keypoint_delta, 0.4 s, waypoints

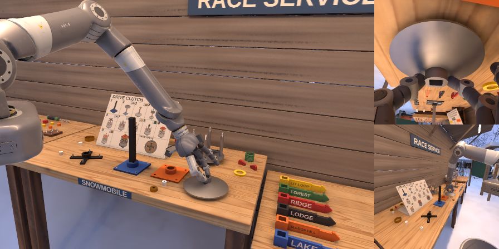R 89 438 862, 54 83 -16, 28 0 96, 34, tips 0 -31 176, 30 98 175, 0 27 178, -30 98 175. Base. Camera 496, 1 27 96, 100 -5 0

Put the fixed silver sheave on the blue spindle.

R453443515505499515497499486t500521492i500497501m500469487r500497501 B500500500
